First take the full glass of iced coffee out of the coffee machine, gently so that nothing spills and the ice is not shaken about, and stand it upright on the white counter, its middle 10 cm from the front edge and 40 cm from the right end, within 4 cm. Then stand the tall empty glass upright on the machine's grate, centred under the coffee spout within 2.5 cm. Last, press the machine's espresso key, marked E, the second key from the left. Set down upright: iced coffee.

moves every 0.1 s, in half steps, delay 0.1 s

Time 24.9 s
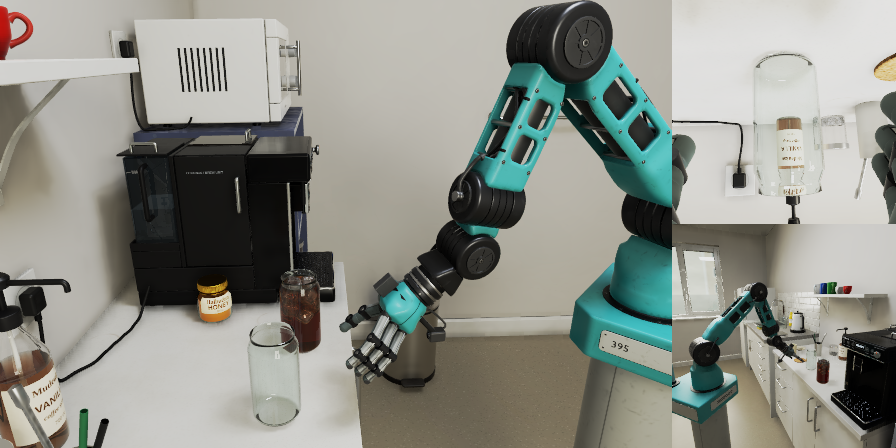C520 R504607407426566487518500402101t500442622i519557623m500557623r481558623

R438508488
R434506487
R441506487
R451506489
R454506490
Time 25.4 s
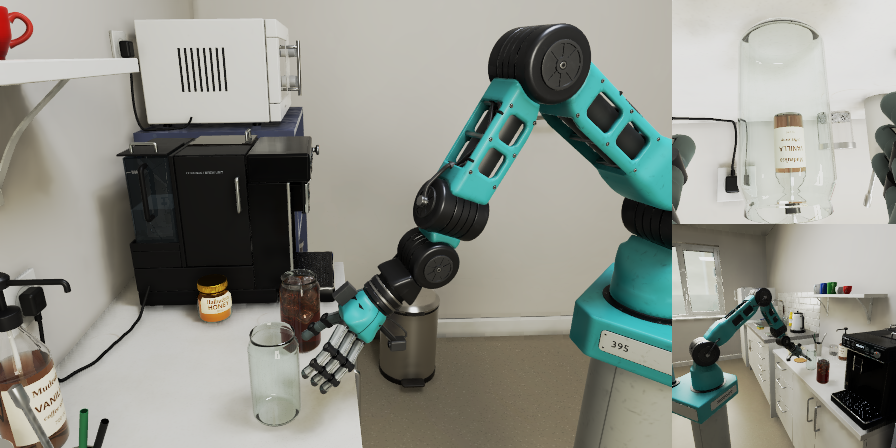C520 R488609404425565486518500402101t500442622i519557623m500557623r481558623

R456506491
R468504494
R480504496
R490500498
R496500500
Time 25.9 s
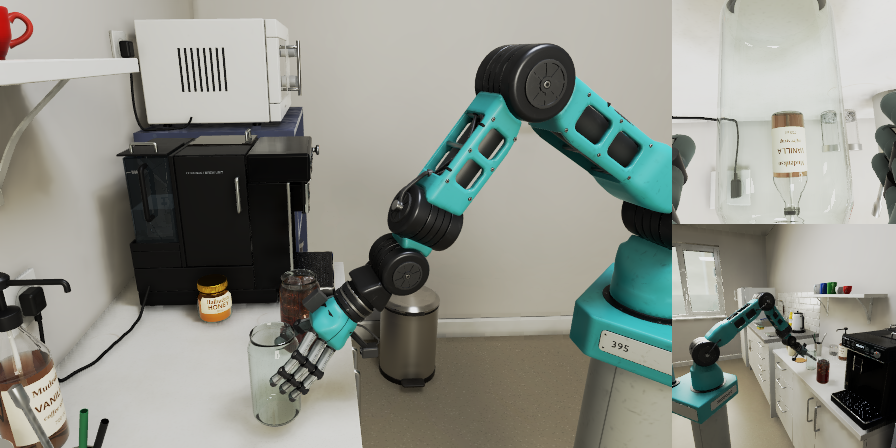C520 R478610402425565486518500402101t500442622i519557623m500557623r481558623

hold
R500500500
Rt500501500i500498500m500498500r500498500
Rt500505500i500494500m500494500r500495500
Rr500495500
Ri500495500m500495500r500495500
Rt500502500i500495500m500495500r500495500
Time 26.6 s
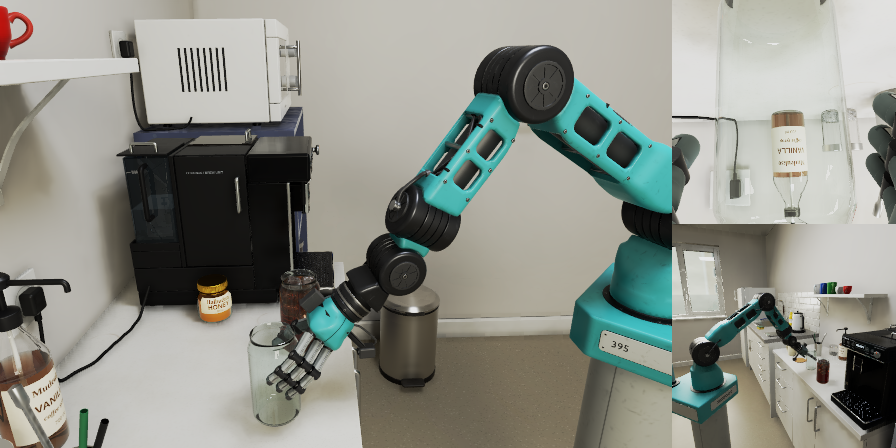C520 R478610402425565486518500402092t500445622i519552623m500552623r481553623

Rt500502500i500494500m500495500r500495500
Rt500503500i500494500m500495500r500495500
Rt500503500i500494500m500495500r500495500
Rt500504500i500494500m500495500r500495500
Rt500504500i500494500m500495500r500495500
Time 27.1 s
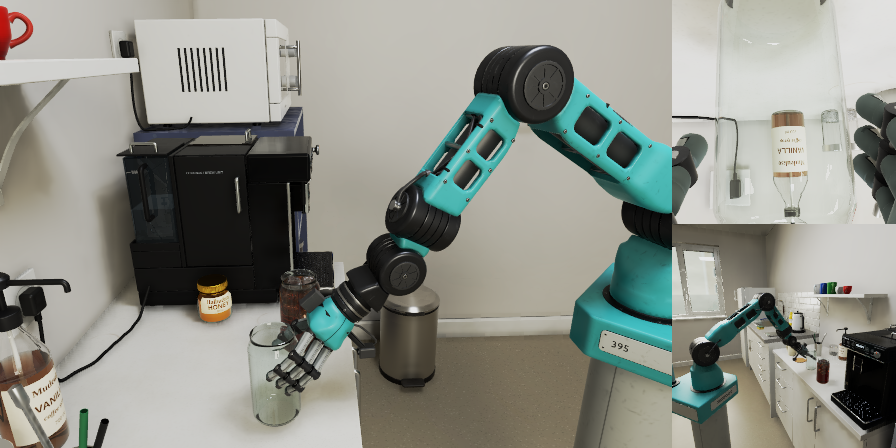C520 R478610402425565486518500402081t500449622i519544623m500545623r481545623

Rt500504499i500494500m500494500r500495500
Rt500504499i500494500m500495500r500495500
Rt500505500i500494500m500500501r500495500
Rt500505500i500495500m500501500r500495500
Rt500501500i500499500m500499500r500499500
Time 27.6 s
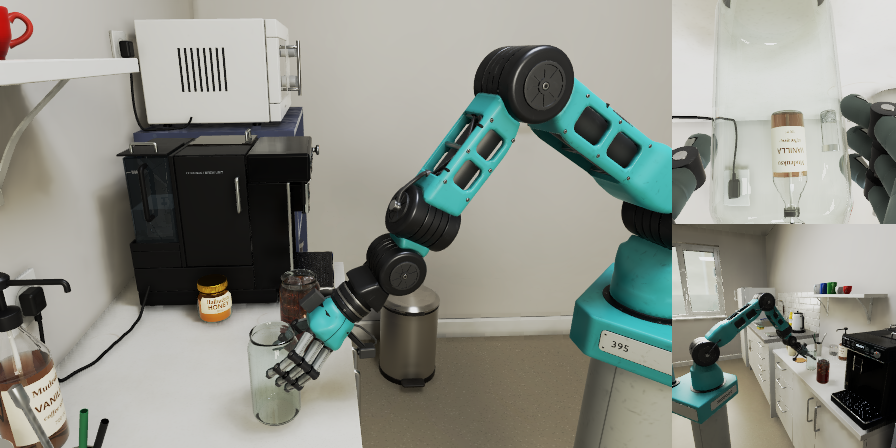C520 R478610402425565486518500402073t500454622i519536623m500541623r481539623

Rt500516500i500493500m500491500r500493500
Rt500531496i500485498m500484499r500485499
Rt500541490i500479496m500478497r500478497
R500498500
R502490501t500541489i500477495m500476496r500475496
R506480500i500476496
R520476504
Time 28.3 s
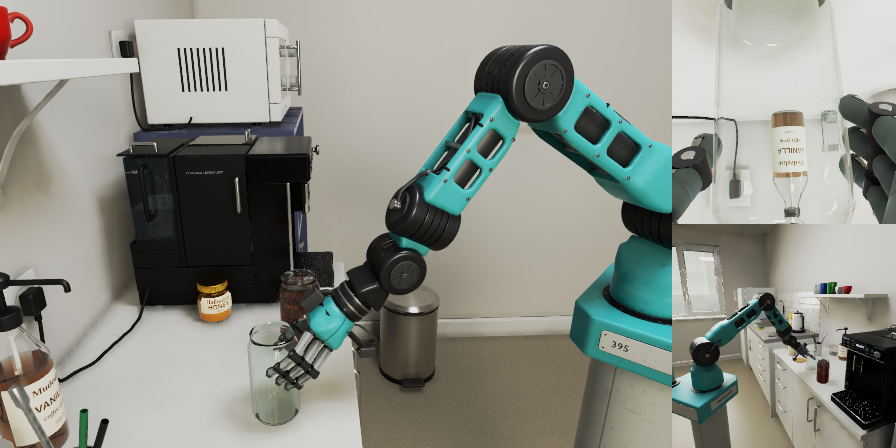C520 R478609402425565486518500402067t500457621i519535623m500539623r481539623

R538478509499502502500
R561478514500504500500
R581478519500504500500
R588478529500506500500
R586478539500506500500
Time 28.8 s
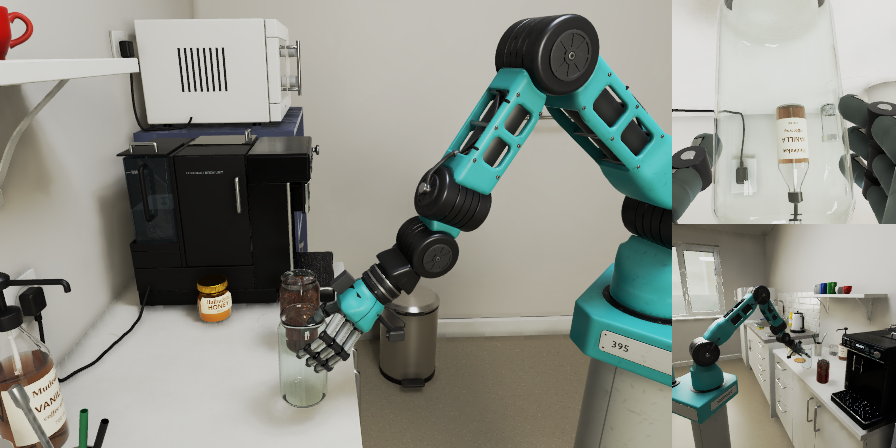C520 R491603405425565488516500401067t500457621i519535623m500539623r481539623

R572480550500506500500
R555484567501508498500
R533488584501508498500
R516490595500508500500
R504494603500510500500
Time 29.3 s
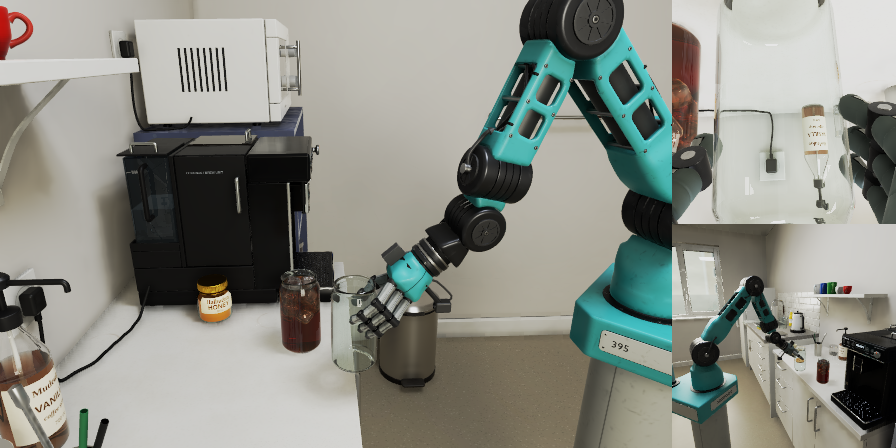C520 R509598421425565493509500400067t500457621i519535623m500539623r481539623

R497494604500510500500
R495494605500508500500
R494496607502508501500
R494496607502508501500
R494494607500508500500
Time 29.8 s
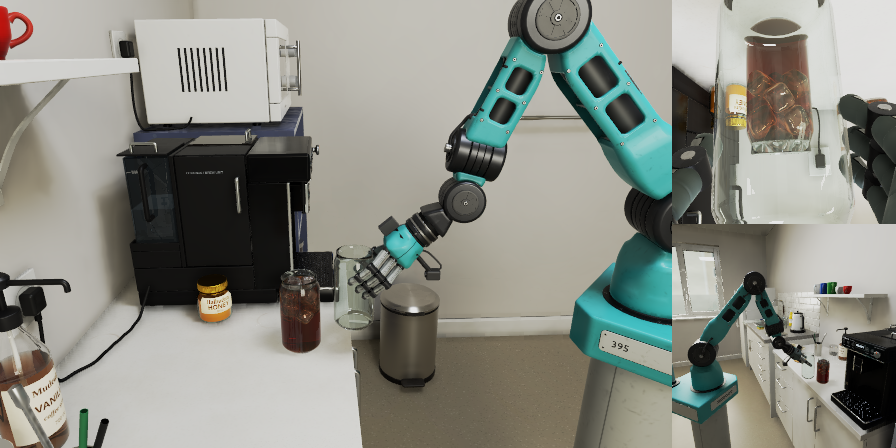C520 R509597450424565500501500400067t500457621i519535623m500539623r481539623

R496494606500508500500
R495494605500508500500
R495494604500508500500
R495496604500508500500
R489498603500508500500
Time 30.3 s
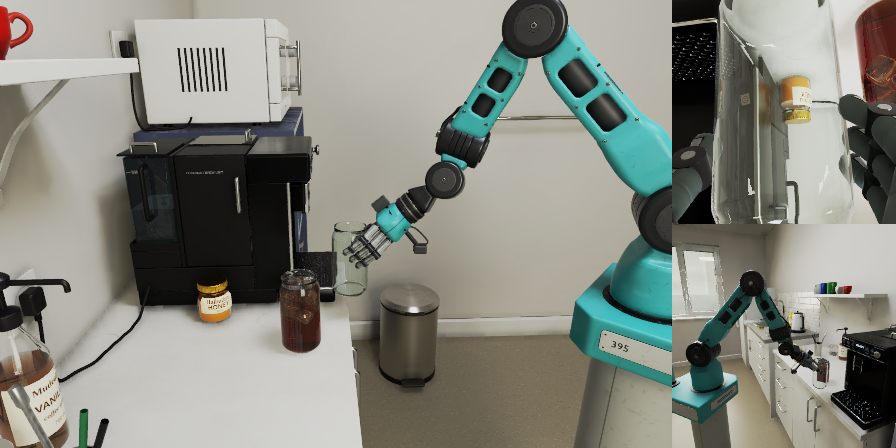C520 R507596480424565505493500400067t500457621i519535623m500539623r481539623

R481500602500508500500
R471504594502506501500
R463510582502506501500
R456514567
R453514552
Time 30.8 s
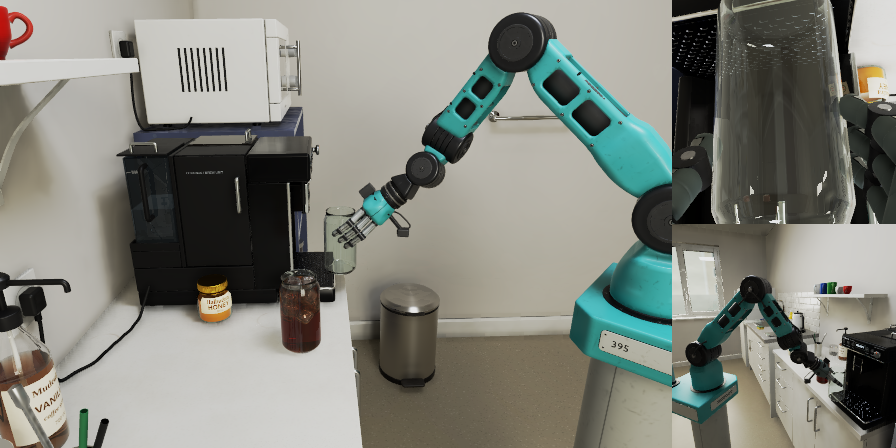C520 R501597506425565510487500401067t500457621i519535623m500539623r481539623

R463512535
R476508518
R489502506
R497500501
hold
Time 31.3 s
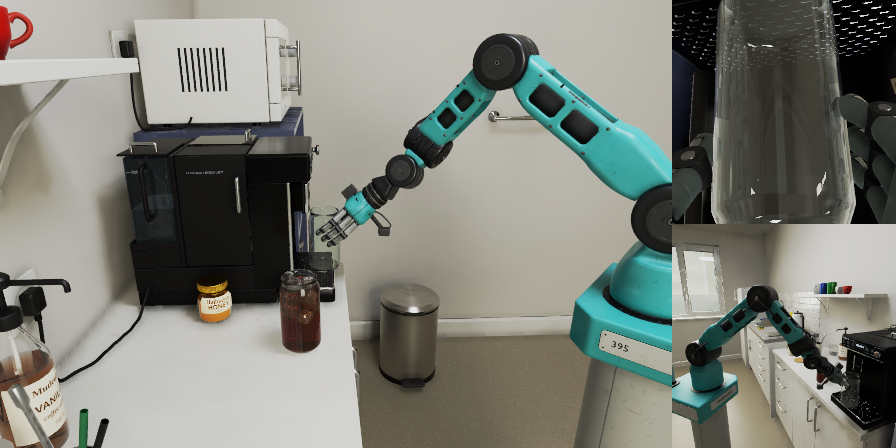C520 R492600515425565511486500401067t500457621i519535623m500539623r481539623

hold
R494500500
R484502498
R473502498
R464500499
R464500499
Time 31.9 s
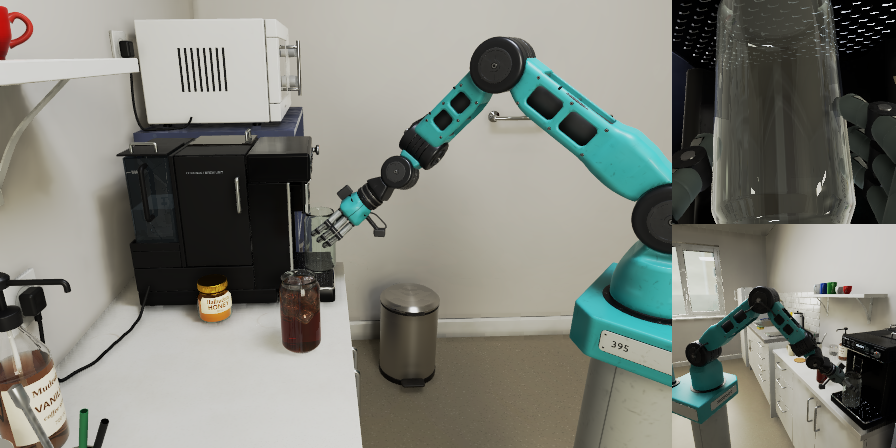C520 R489600515425565511486500401067t500457621i519535623m500539623r481539623

R467498497
R477500497
R489504500
hold
R500502500
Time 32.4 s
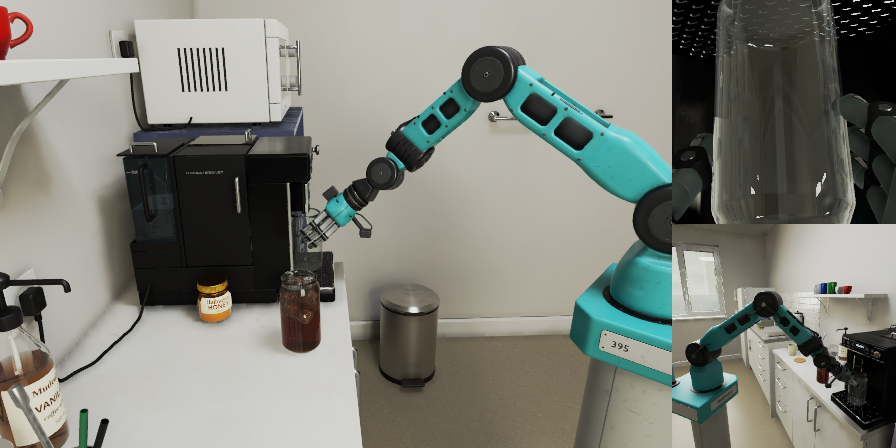C520 R481601515425565511486500401067t500457621i519535623m500539623r481539623

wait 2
Rt500522498i500488498m500488499r500487499
Rt500501500i500500501m500500501r500500501
Rt500499500i500501500m500501500r500501500
hold
Rt500500501i500501500m500501500r500501500
Rt500500501r500501500
Rt500497500i500505500m500504500r500505500
Rt500494500i500511500m500507500r500508500
Rt500491500i500513500m500510500r500510500
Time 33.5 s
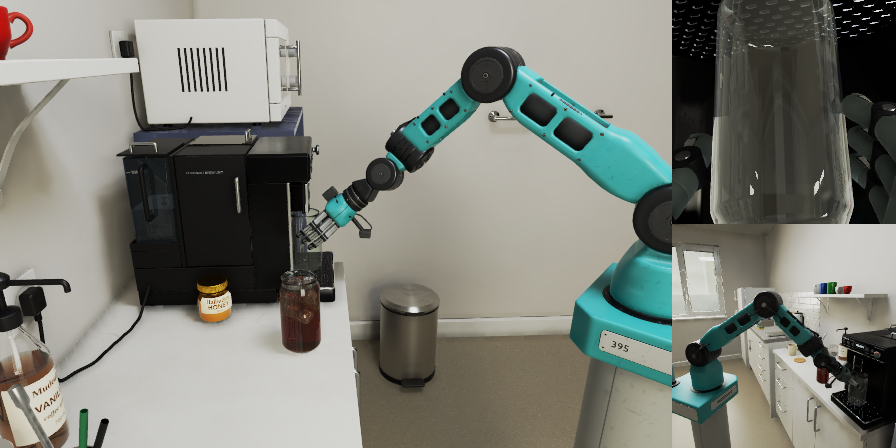C520 R481601515425565511486500401074t500453622i519538623m500542623r481542623

Rt500490500i500513500m500511500r500511500
Rt500491500i500511500m500510500r500510500
Rt500495500
hold
hold
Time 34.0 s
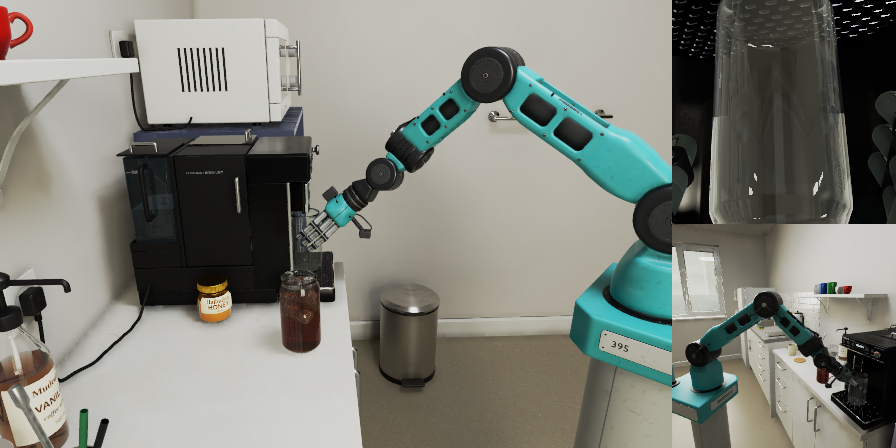C520 R481601515425565511486500401100t500442622i519556624m500557623r481557624

hold
hold
R505500498
R516498498
R536496495
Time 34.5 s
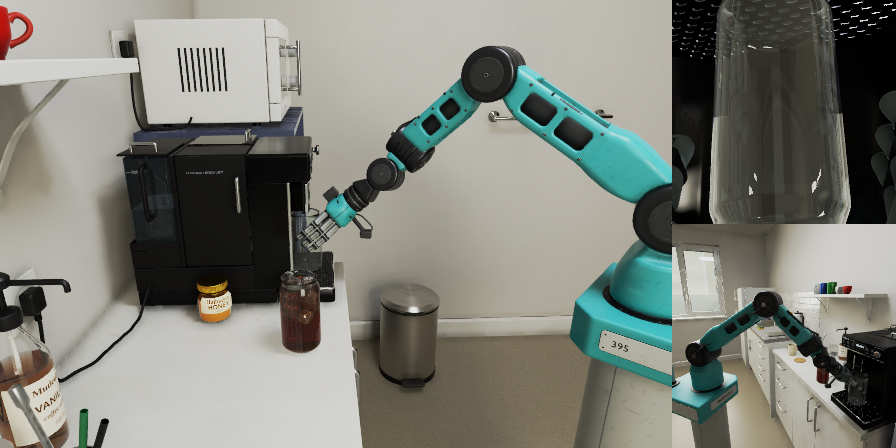C520 R482601514425565511486500401102t500441622i519557624m500558623r481558624

R561496492
R579494491
R588488490
R582478490498500499500
R563466493
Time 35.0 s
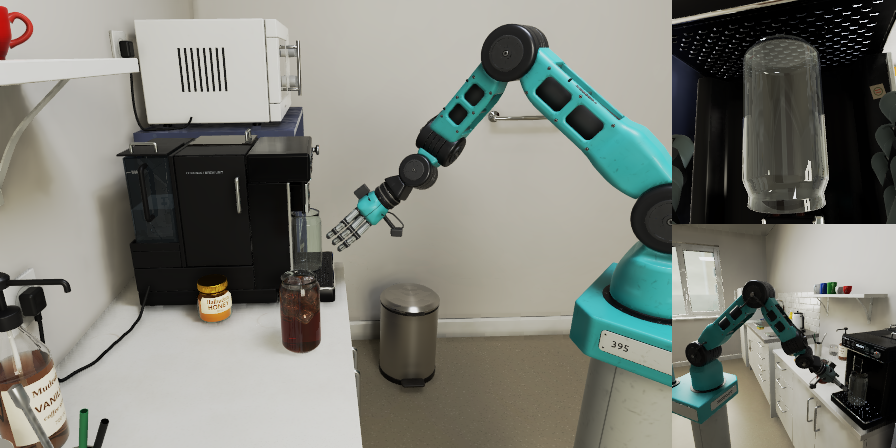C520 R502598512425565511486500401102t500441622i519557624m500558623r481558624

R541448499
R519430506500498500500
R501414509
R491400512500498500500
R487400512
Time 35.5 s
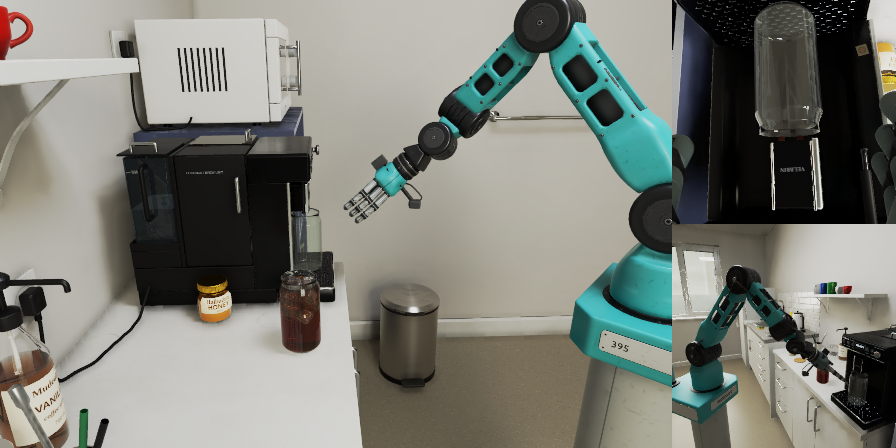C520 R509580513425565510487500401102t500441622i519557624m500558623r481558624

R487412512500498500500
R490434509
R494456504
R495476502
R497490501
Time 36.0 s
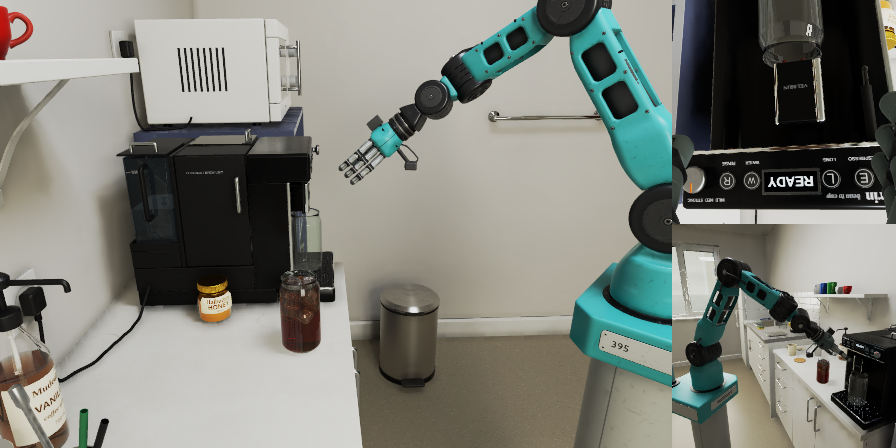C520 R506561515425565509488500401102t500441622i519557624m500558623r481558624

hold
hold
hold
R492500499
R481498499
R467492497
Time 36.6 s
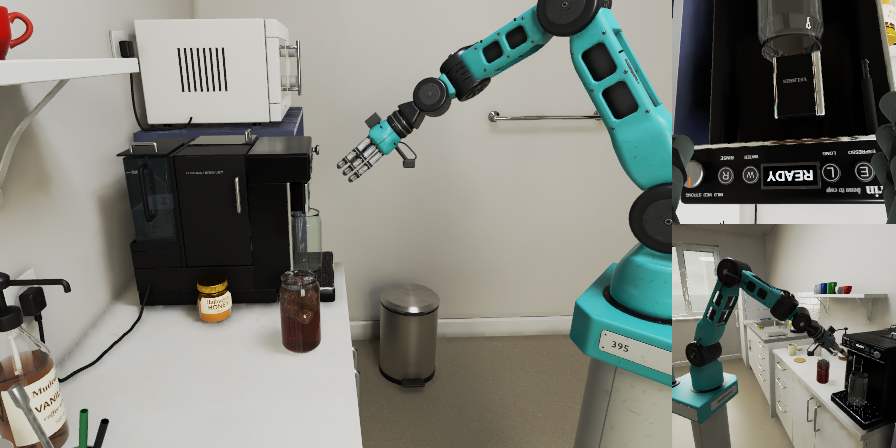C520 R504560515425565509488500401102t500441622i519557624m500558623r481558624

R456490497
R456492497
R464496499
R473498498
R481502499
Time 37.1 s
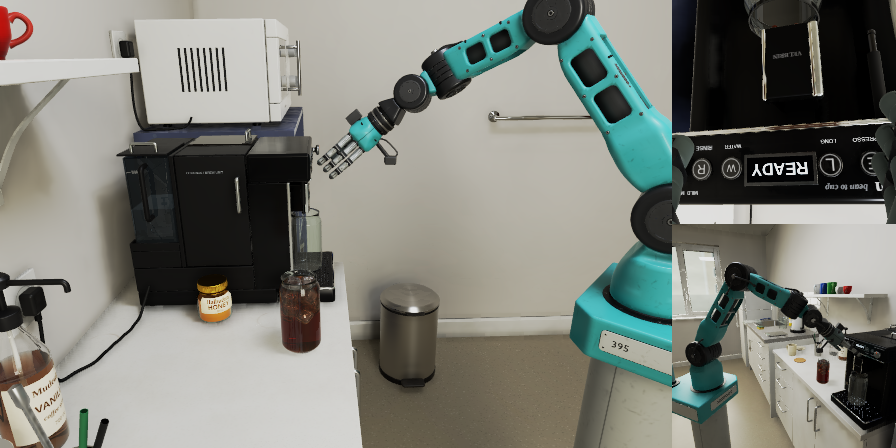C520 R494558514425565509488500401102t500441622i519557624m500558623r481558624

R486500499
R487500499
hold
R492500499500500500500r500499500
hold
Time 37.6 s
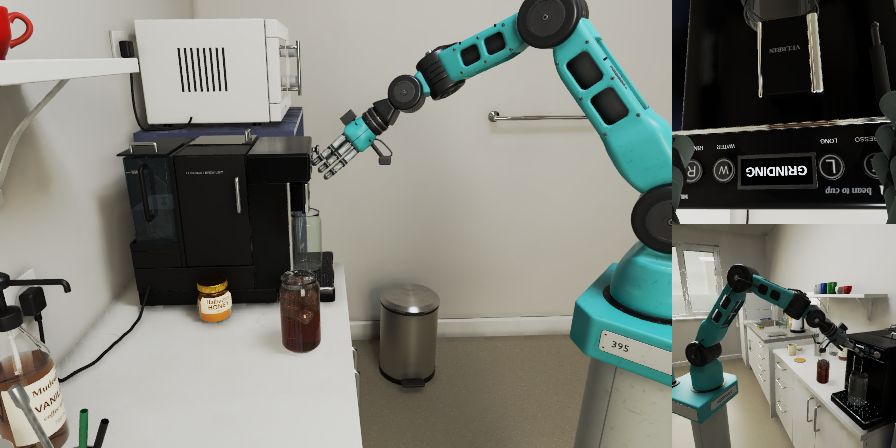C520 R492558514425565508489500401102t500441622i519557624m500558623r481558623

hold
Rr500499500
hold
R496500499
R506498500
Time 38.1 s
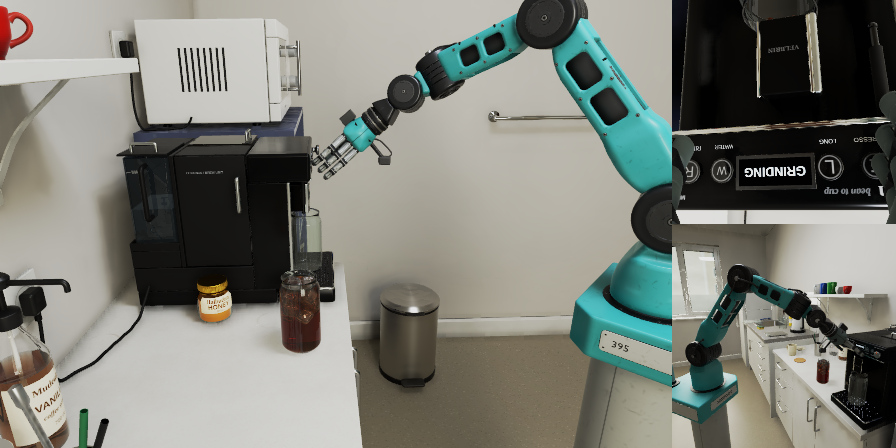C520 R492558514425565508490500401102t500441622i519557624m500558623r481557623

R523496501
R552494504
R582494505
R595492505
R595492504r500501500
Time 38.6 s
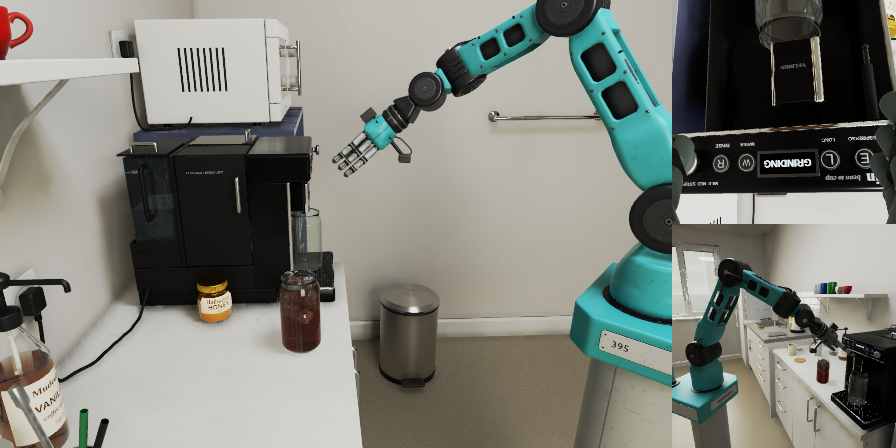C520 R505557515424565509488500401102t500441622i519557624m500558623r481557623

R574494504
R549496502
R523498501
R508500501
hold
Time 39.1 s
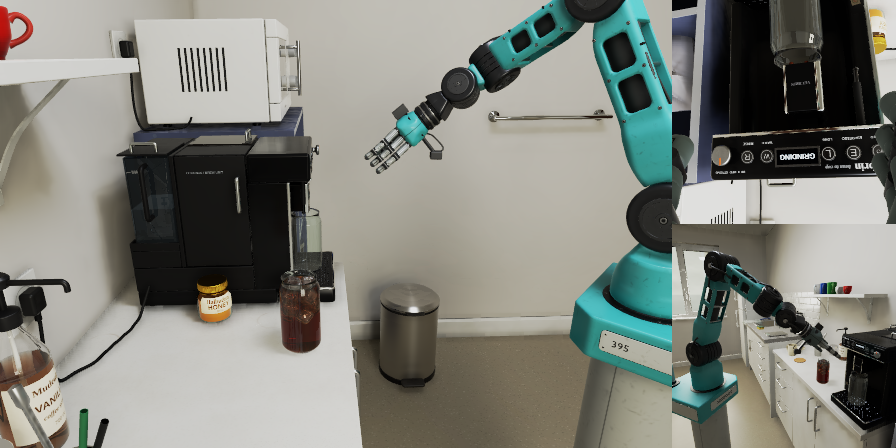C520 R520556515425565509488500401102t500441622i519557624m500558623r481558623

hold
hold
hold
hold
hold
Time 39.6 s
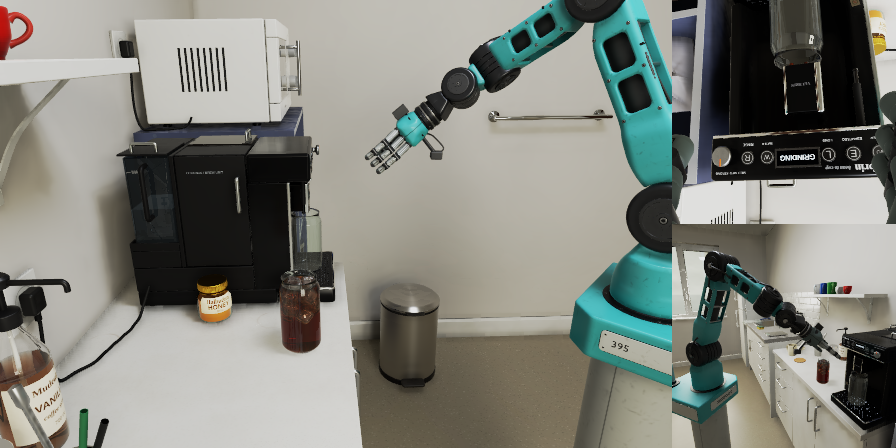C520 R520556516425565509488500401102t500441622i519557624m500558623r481558623

hold
hold
hold
hold
hold
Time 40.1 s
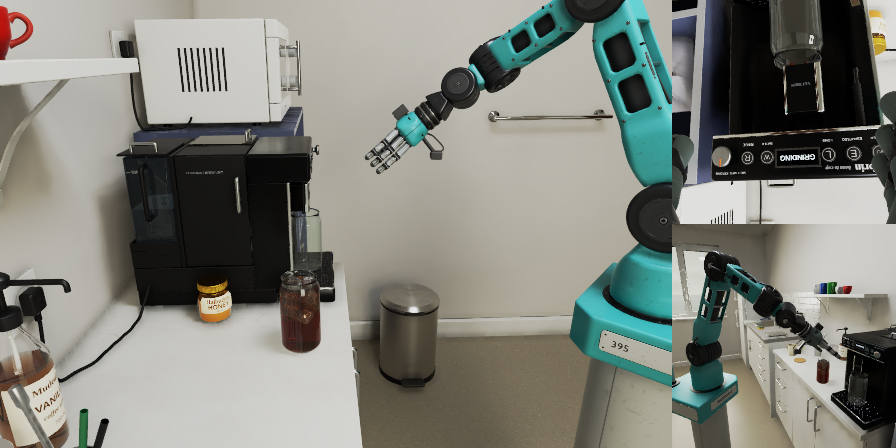C520 R520556516425565509488500401102t500441622i519557624m500558623r481558623

hold
hold
hold
hold
hold
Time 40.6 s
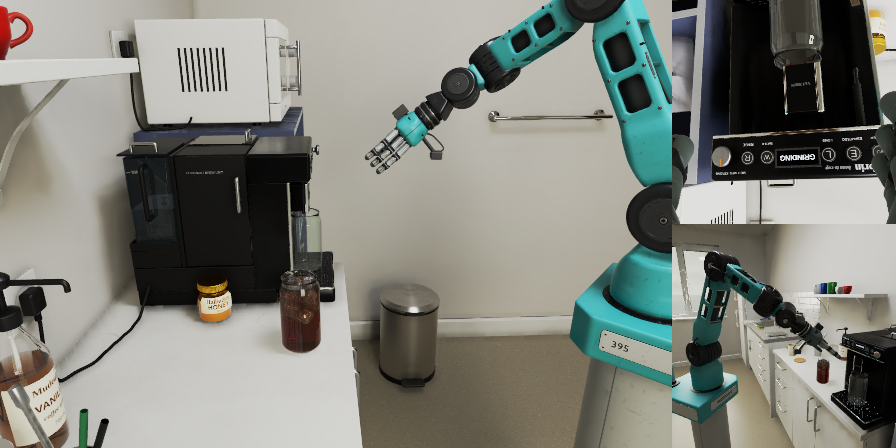C520 R520556516425565509488500401102t500441622i519557624m500558623r481558623

done
